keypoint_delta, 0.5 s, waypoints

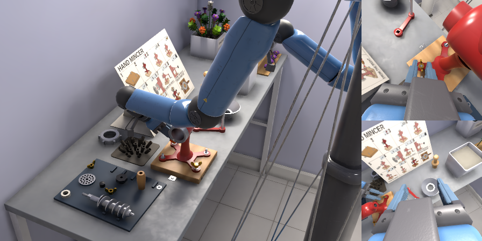R 211 619 1335, -52 68 52, 71 0 71, 78. L -19 826 1157, 64 75 17, 28 -2 -96, 23. Base. Camera 901, 1 55 83, 100 -1 0

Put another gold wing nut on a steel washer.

R500499500500501499501502499 L479431473480517517441534503 B500500500
